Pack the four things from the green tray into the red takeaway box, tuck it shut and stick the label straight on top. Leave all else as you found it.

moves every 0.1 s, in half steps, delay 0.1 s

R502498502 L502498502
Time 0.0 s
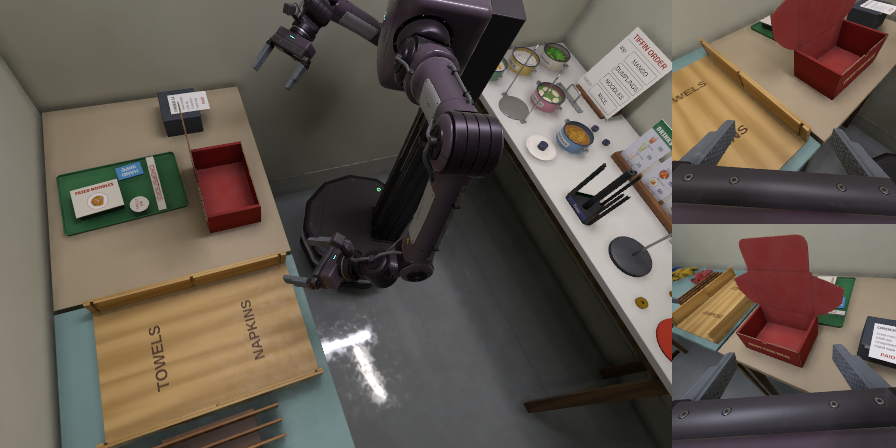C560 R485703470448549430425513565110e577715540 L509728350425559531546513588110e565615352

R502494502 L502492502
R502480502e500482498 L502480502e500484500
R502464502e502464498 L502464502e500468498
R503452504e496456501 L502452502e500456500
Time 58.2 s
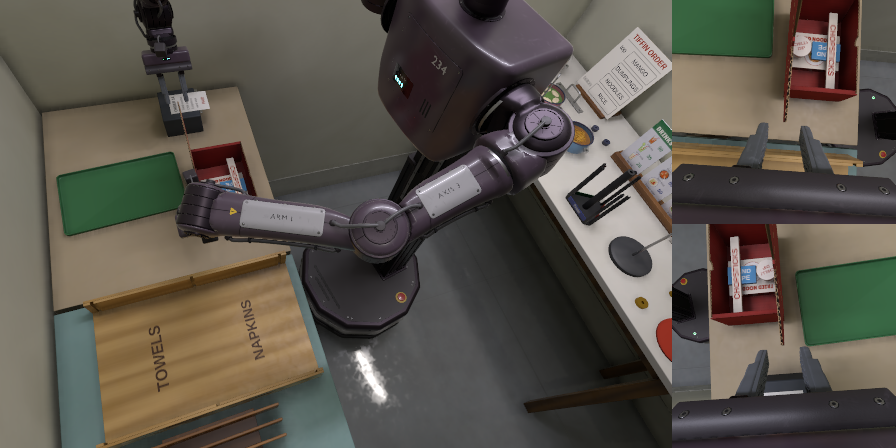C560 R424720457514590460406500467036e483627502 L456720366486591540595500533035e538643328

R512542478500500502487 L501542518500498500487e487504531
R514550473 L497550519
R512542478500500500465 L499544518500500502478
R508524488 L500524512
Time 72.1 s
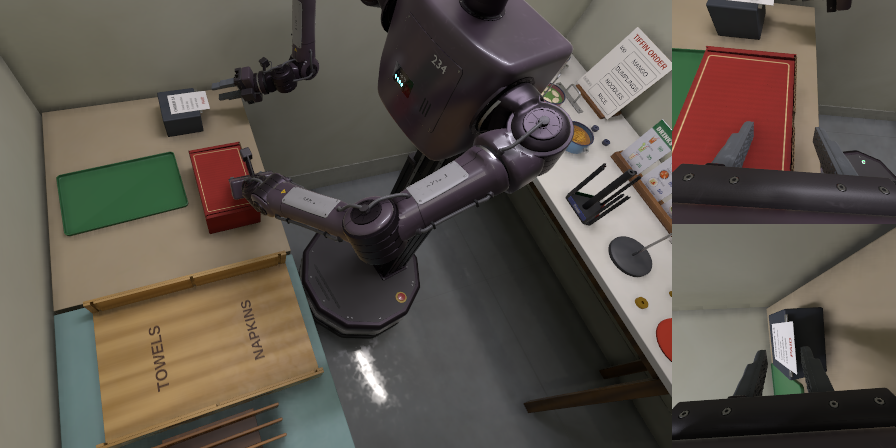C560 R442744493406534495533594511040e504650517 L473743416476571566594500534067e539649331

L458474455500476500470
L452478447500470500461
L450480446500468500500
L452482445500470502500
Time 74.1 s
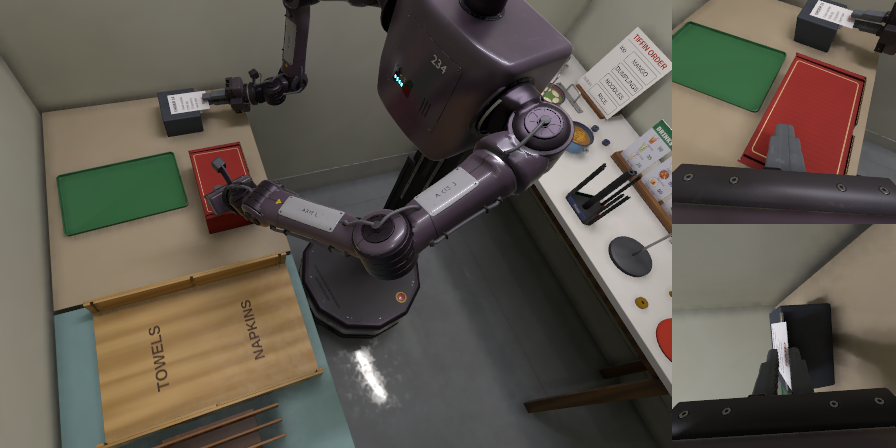C560 R432750490403524494523597508005e503661509 L456734399455571555577500563000e542646323

hold
hold
hold
R502468500498500502500
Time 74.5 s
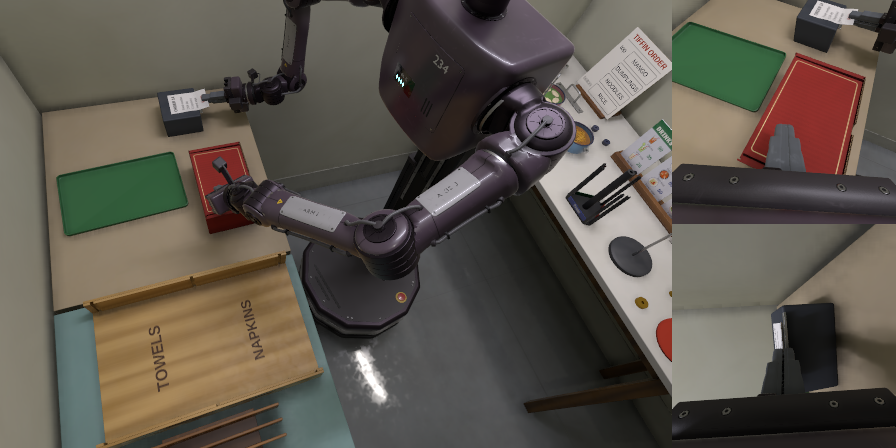C560 R432749489403523494523597508000e503661509 L456734399455571555577500563000e542646323

R506436499497500507500
R514424500497500507500
R522426498499500506500
R529440493499500506500
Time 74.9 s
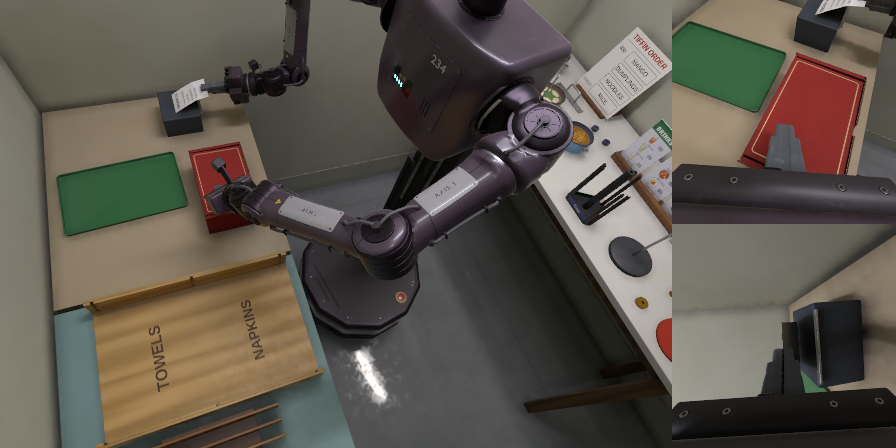C560 R433737490402520494519598506000e502654513 L456734399455571555577500563000e542646323

R536462488e518488519
R540472485498498502500e537498526
R544474484e548502528
R545476480e551508526
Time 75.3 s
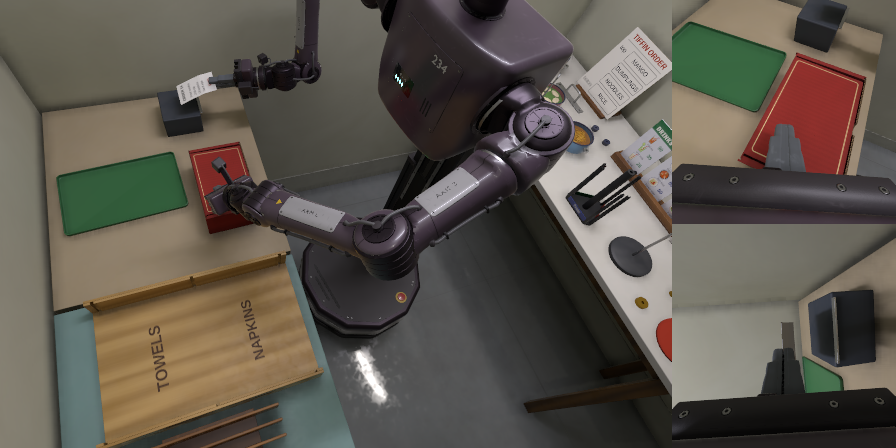C560 R441728487402518493517598505000e507649519 L456734399455571555577500563000e542646323

R545478478501500504500e550510522
R545480476e550512518
R542484462e548522510
R540492440498498502500e547538500
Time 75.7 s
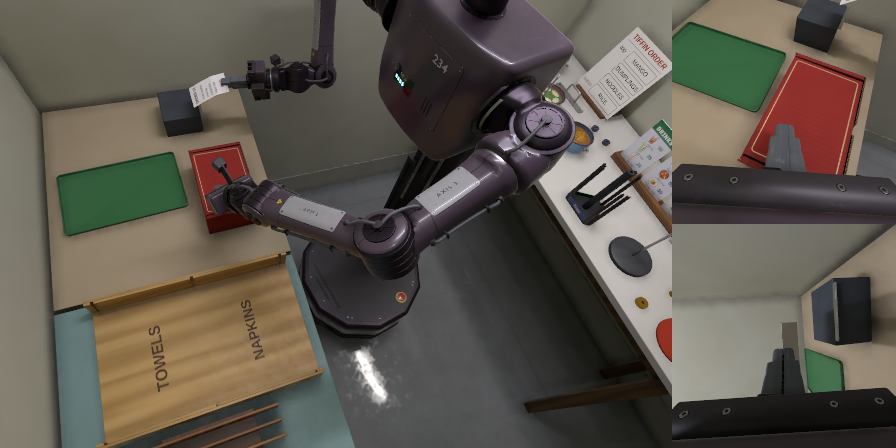C560 R451724482402517493516598506000e518651524 L456734399455571555577500563000e542646323

R529502420e553558487
R516514406498500502500e564576471
R507520399499500504500e571586455
R505522398e569586441
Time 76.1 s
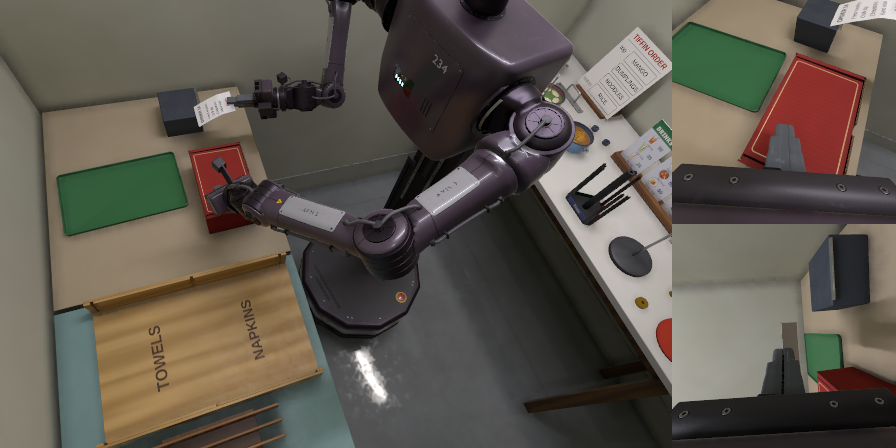C560 R456726463401515493515599505000e530663521 L456734399455571555577500563000e542646323

R505524398e552578434
R505524400
R513520400498498502500
R528514402e535550423
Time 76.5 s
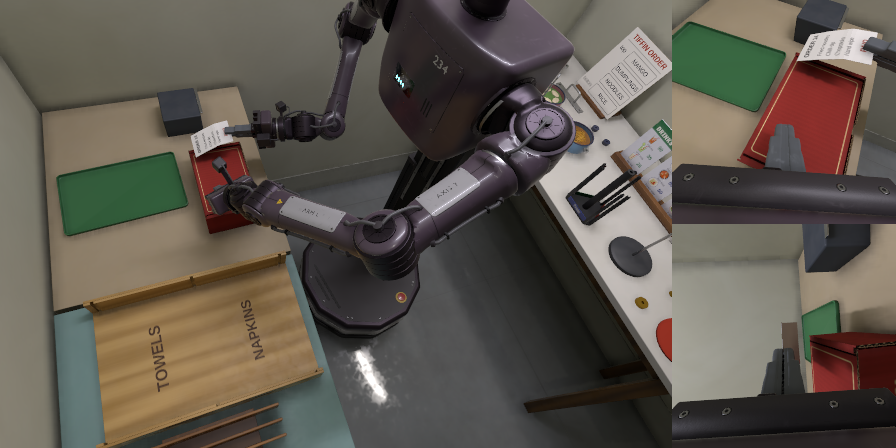C560 R456731441401514493513599505000e542680507 L456734399455571555577500563000e542646323

R542506405e550542424
R553500410500498502500e560532427
R542498438e548520447
R518498477e521506478
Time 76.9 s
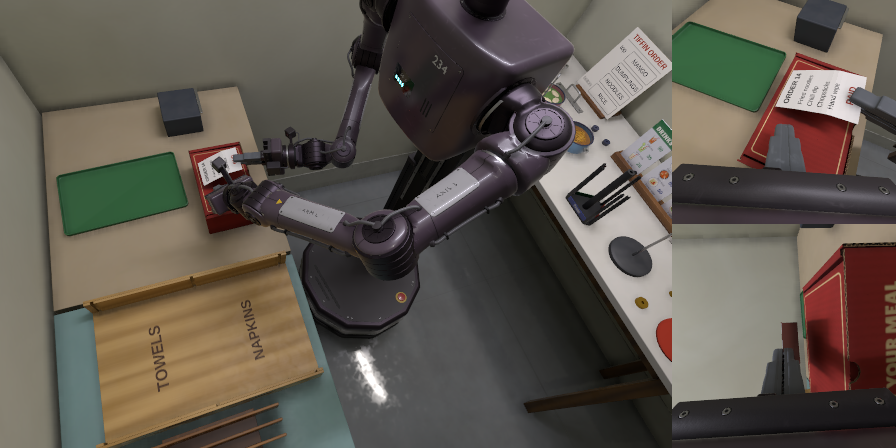C560 R465733421401512492512599504000e553690490 L456734399455571555577500563000e542646323

hold
hold
hold
hold
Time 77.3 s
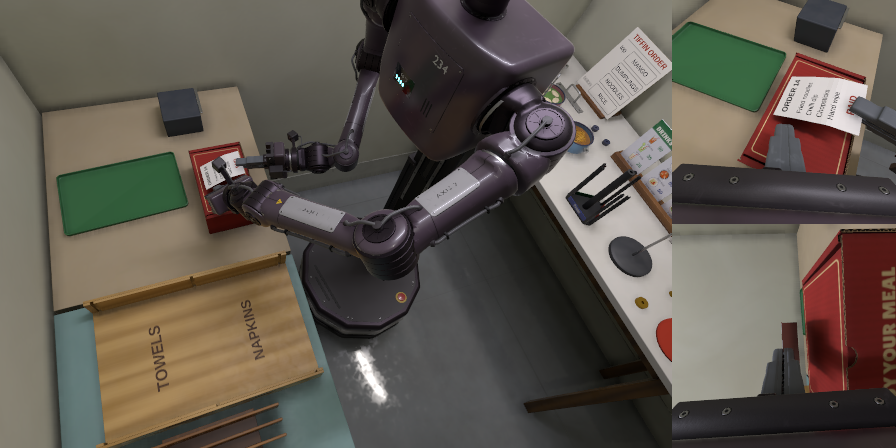C560 R466733420401512492512599505000e555691487 L456734399455571555577500563000e542646323

R504520499503500491500 L491506516500498500500
R502540500505502485500 L477514532
R500540500504502489500 L473518543
R500530500501500496514 L477522543
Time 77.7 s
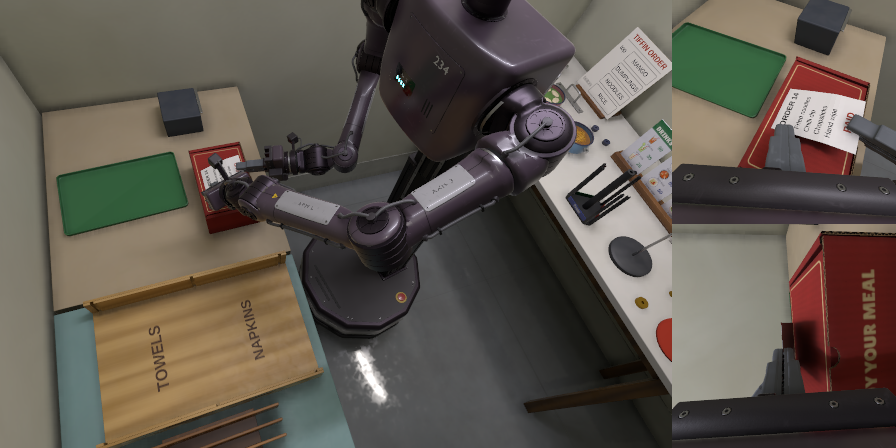C560 R466738419402519493519598507000e556691487 L453736403455571554577500564000e540648328

R502518500 L484524537
R502506500 L491522528
L496510515
R504498499 L501502504
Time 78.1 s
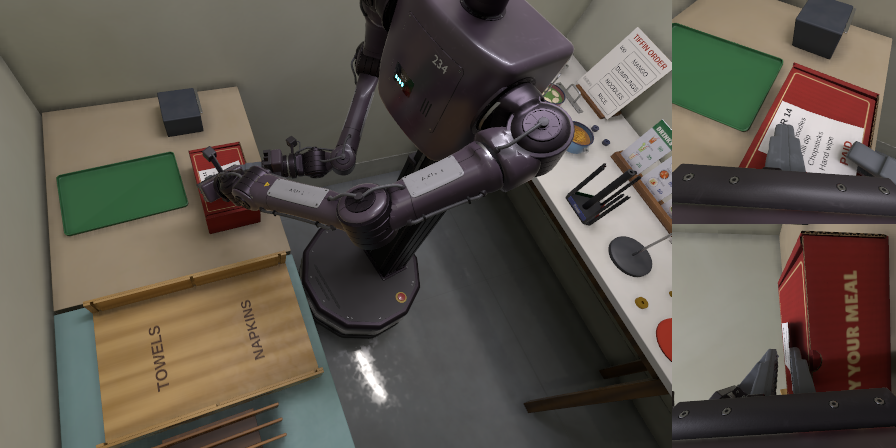C560 R466742420402520492520598507014e556692485 L449742411455571554577500564000e536652339

hold
hold
hold
hold
hold
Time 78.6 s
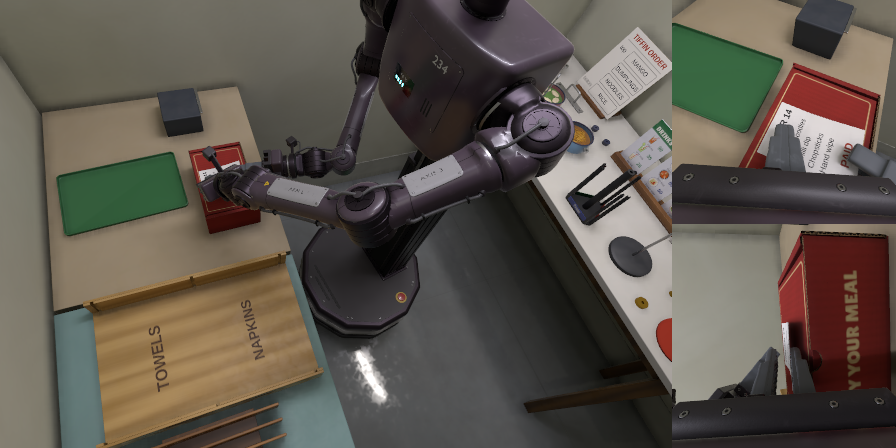C560 R466742419402520493520598507014e556692485 L448742411455571554577500564000e536653340

hold
R502498500 L504498497
hold
L502498498
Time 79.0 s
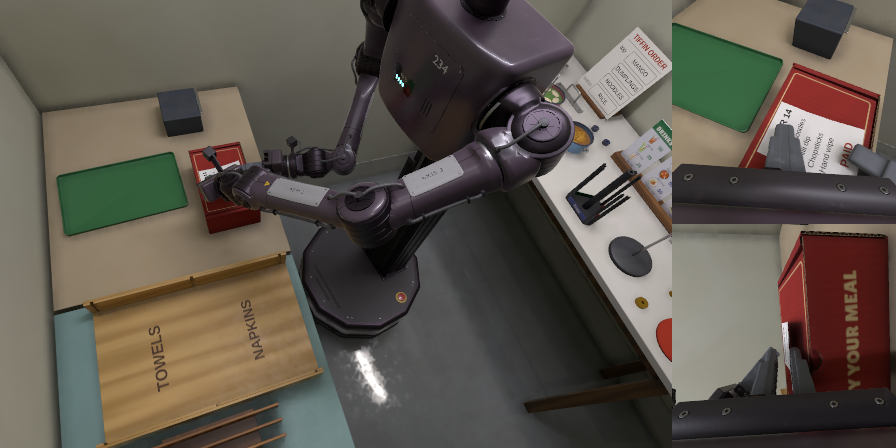C560 R466742419402520492520598507014e556692485 L449742411455571554577500564000e536653340

hold
hold
L503510504
L501522508
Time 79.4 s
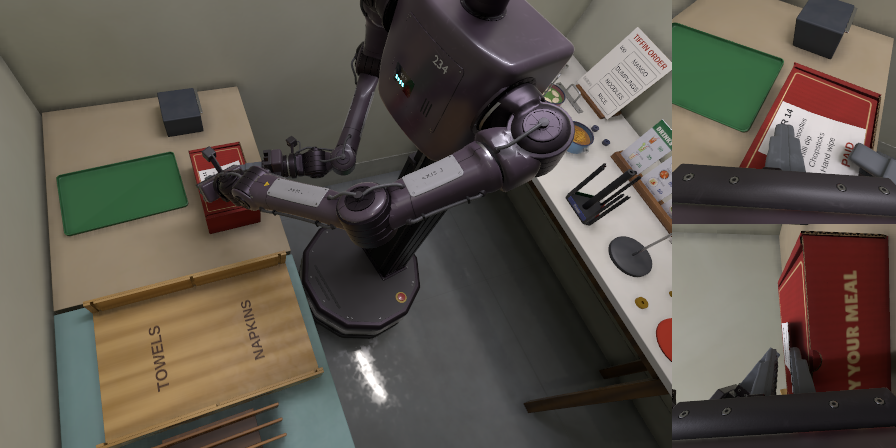C560 R466742420402520493520598507014e556692485 L448742411455571554577500564000e536653340

L502518510
L501510508
hold
R506498501 L502508502
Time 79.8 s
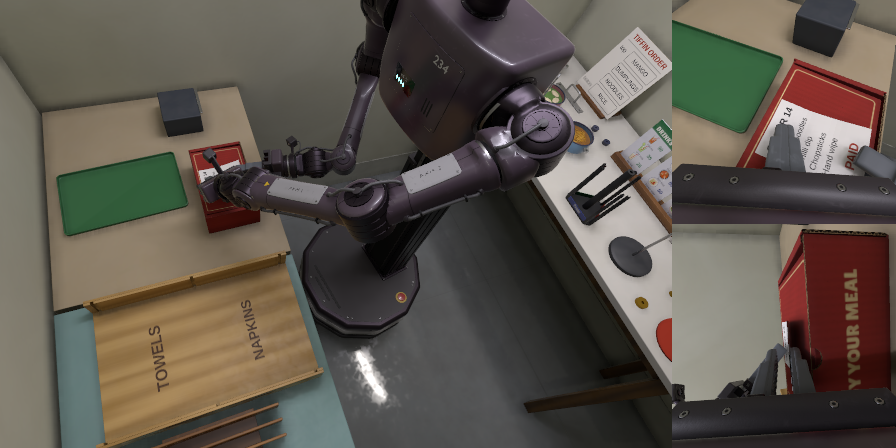C560 R466742419402520493520598507014e555692485 L448745412454571554577500564000e536655344

R537492514
R572484526500500500505
R583474532e563472534
R573464536498500500506e569464535
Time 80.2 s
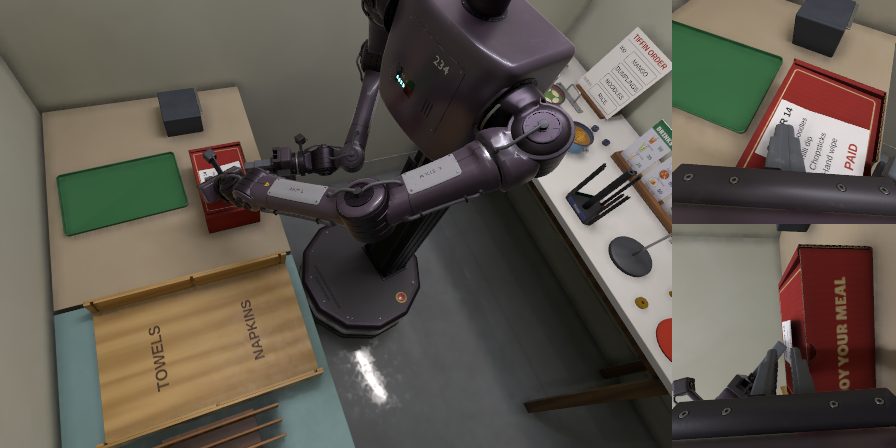C560 R474740422402520493520598507014e560689488 L448745412455570555577500564000e536655344

R544452545
R514442556500500502500 L503504504
R493438566 L509494505
R487440565 L518484509
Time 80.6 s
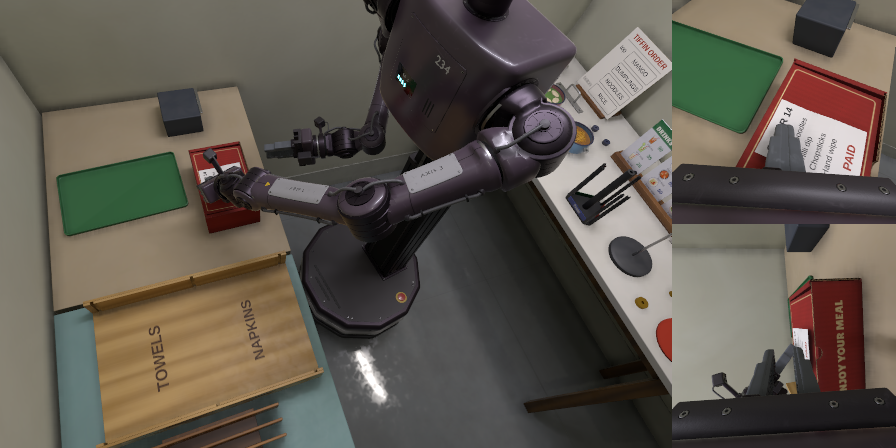C560 R485730432402520492520598507020e569681500 L448745412454570554577500564000e536655344

R492462538 L533482513
L549494514
R506496497 L540510509
L521520502
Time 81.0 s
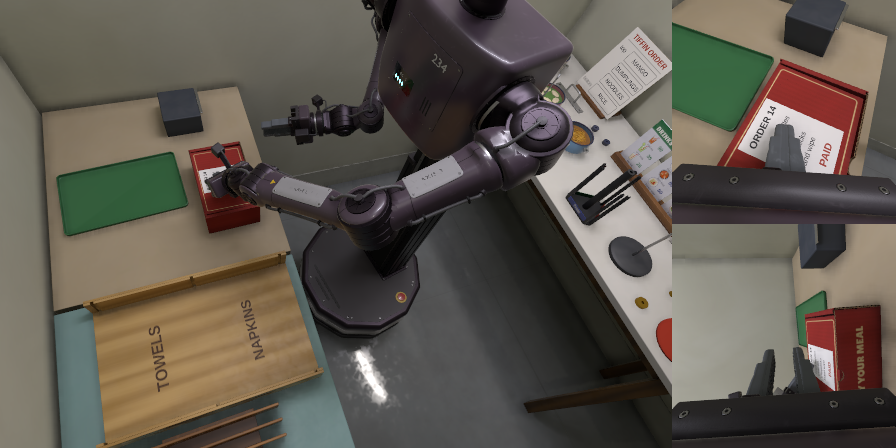C560 R482722442402520492520598507020e567674509 L454743416455571554577500564000e537654338

L506516501
R500500502 L505504503
L509494505
L519484507
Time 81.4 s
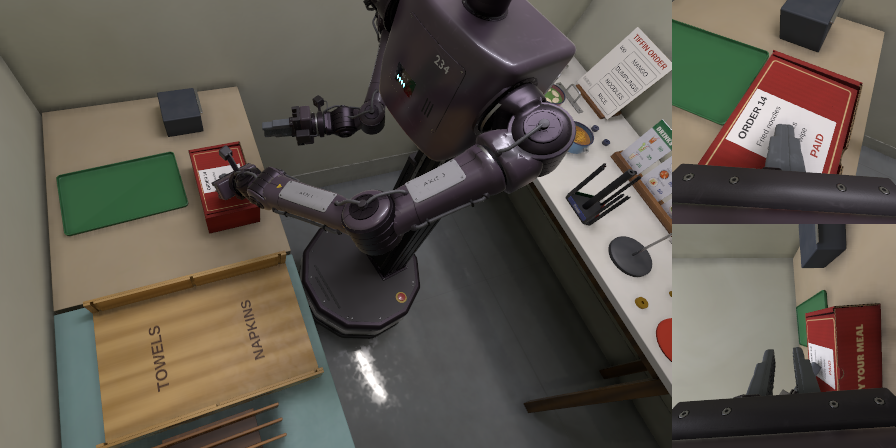C560 R482722441402520492519598507020e567674509 L457745416454571554577501564000e538656338

L535482512
L549494516
L539512512
L519522505
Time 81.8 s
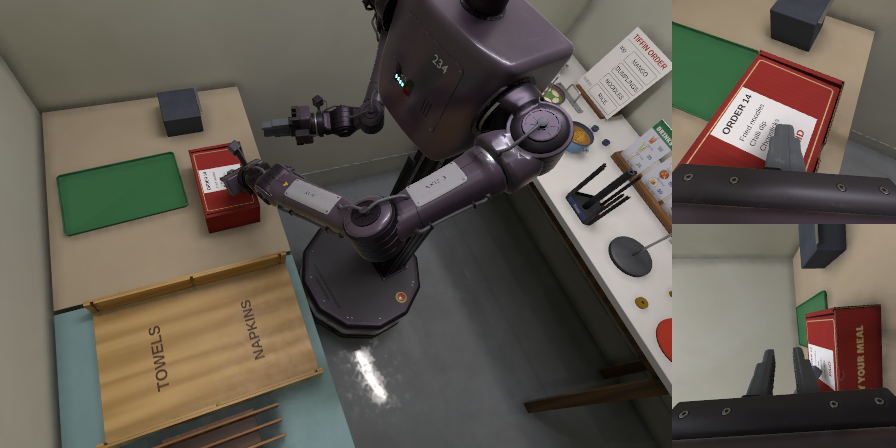C560 R482722441402520492519598507020e567674509 L463743419455571554577500564000e540655334

L506516501
hold
hold
hold
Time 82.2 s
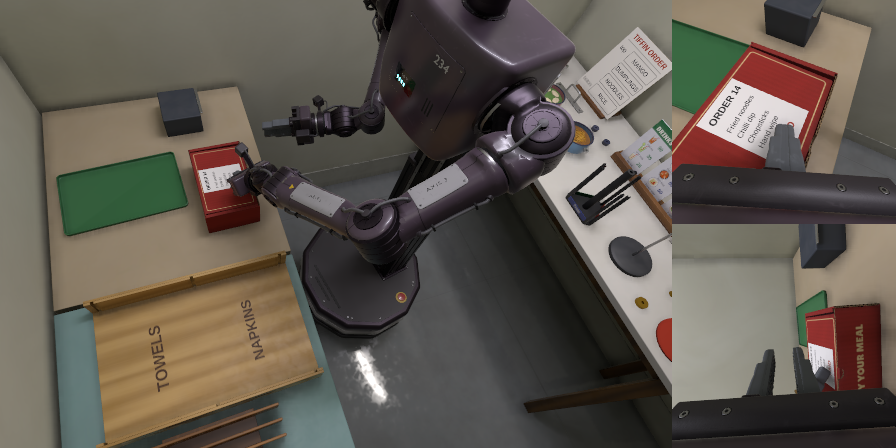C560 R482722441402520492519598507020e567674509 L465746419454570554577500564000e541656334

hold
hold
R500500502
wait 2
R502498500
hold
R502496500500500500512 L505490495500500498510
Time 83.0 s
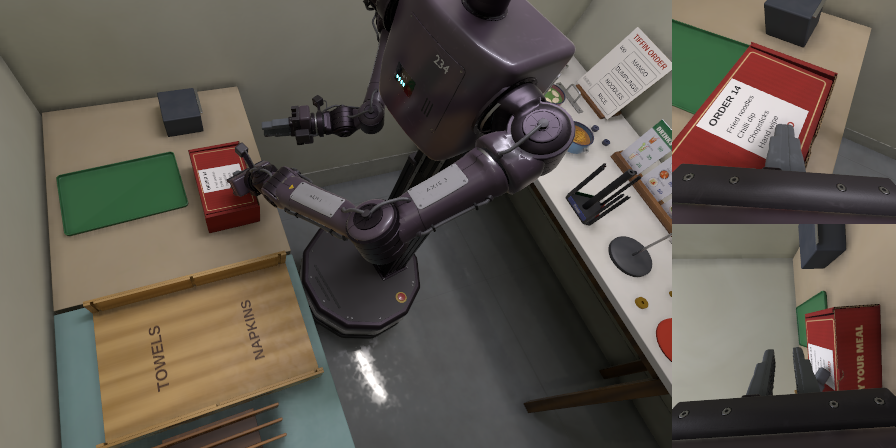C560 R482722442402520492519598507020e567674509 L465746419454570554577500564000e541656334

R502492500 L510458488500500498507
R504488499500500500525 L515438471500500500520
R506486499 L529446446
R504486497500500500537 L539458432500500500534
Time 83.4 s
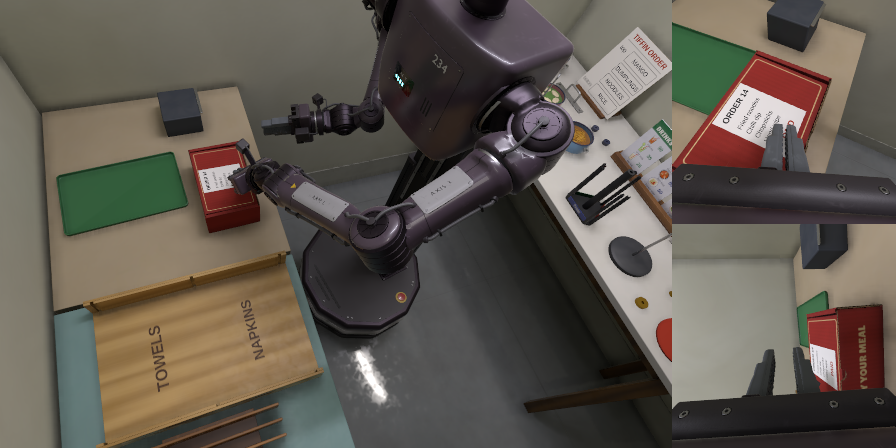C560 R482721442402520492520598506021e567673510 L468737415455571554577500564005e541652328

R502486498 L541462430
R502488500500500500527 L539464430500500500540
R502488502 L539464430500500500534
R502490500 L541464430500500500536
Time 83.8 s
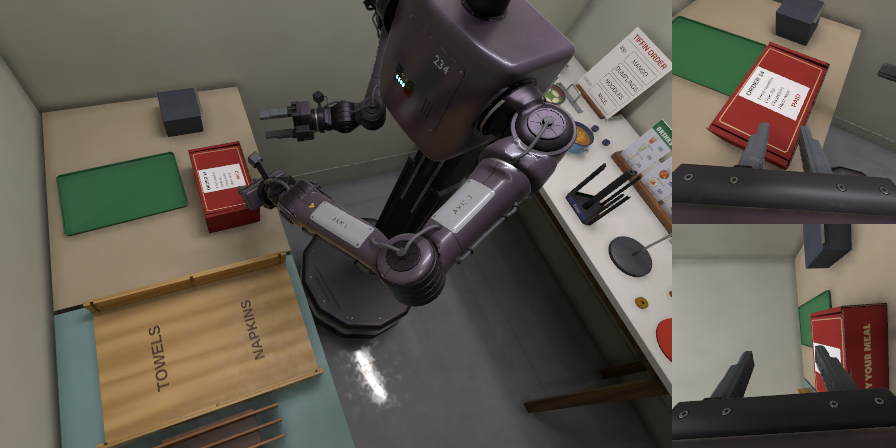C560 R482718441402520492520598506070e567672511 L476729399454571554576500564041e550644312

L541464430
L532472448
L514486477
hold
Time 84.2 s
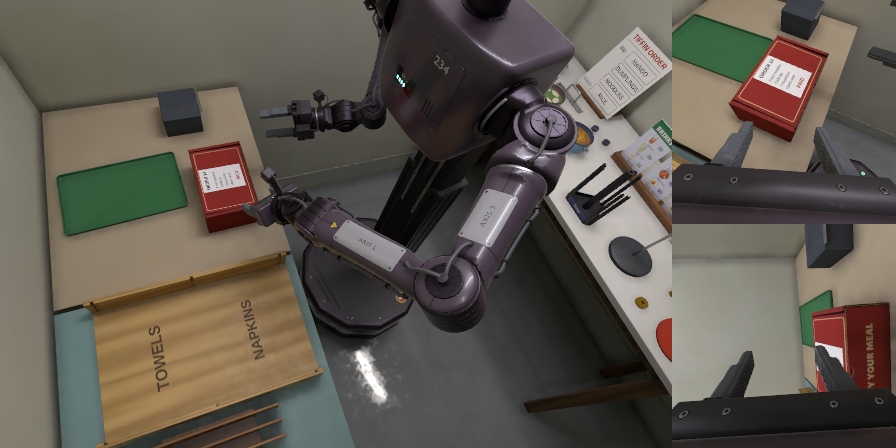C560 R482717441402520492520598506070e567672511 L484722386454571554576500565070e561638301

hold
L500500502
hold
hold
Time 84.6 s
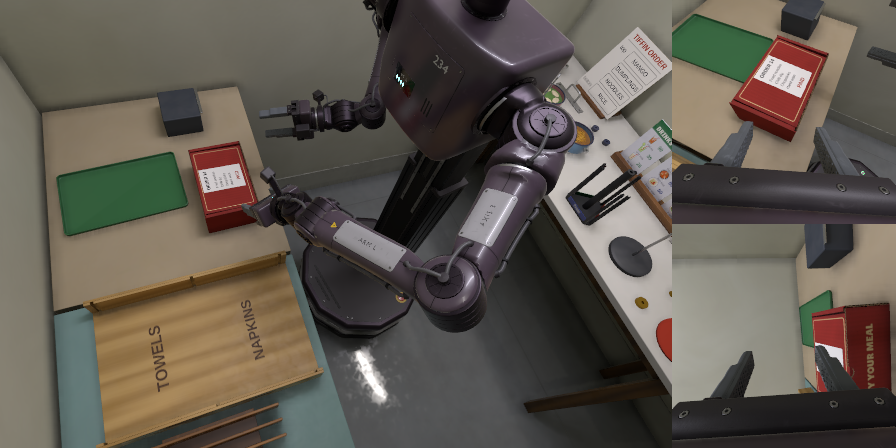C560 R482717441402520492520598506070e567672511 L483722386454571554576500564070e562637300

hold
hold
hold
hold
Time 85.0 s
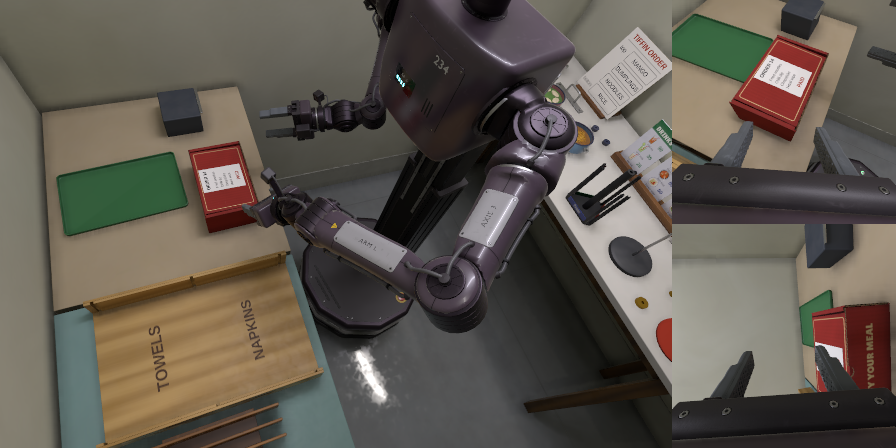C560 R482717441402520492520598506070e567672511 L483722386454571554576500564070e562637300

hold
hold
hold
hold
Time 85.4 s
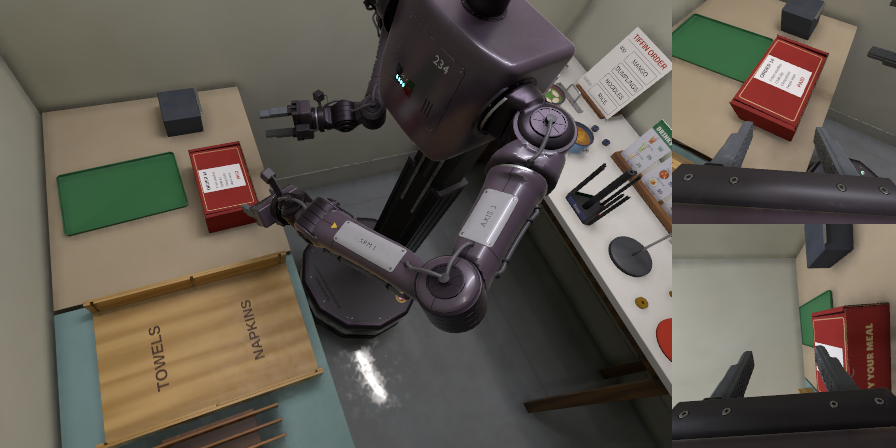C560 R482717441402520492520598506070e567672511 L483722386454571554576500564070e562637300

hold
hold
hold
hold
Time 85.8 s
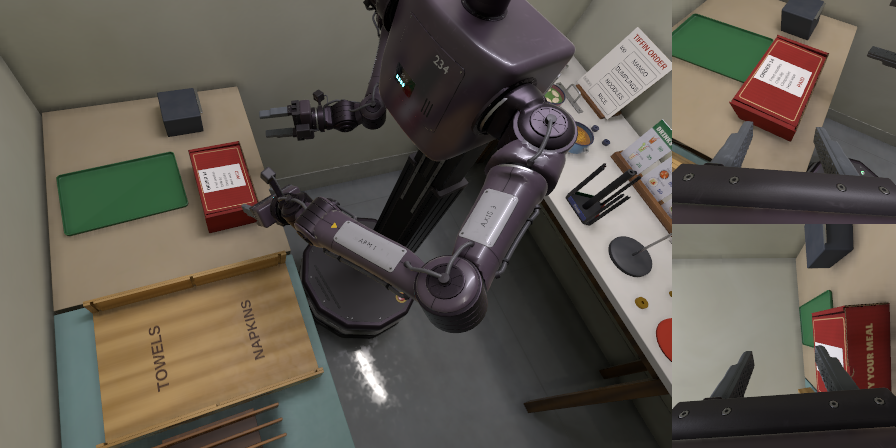C560 R482717441402520492520598506070e567672511 L483722386454571554576500564070e562637300

done
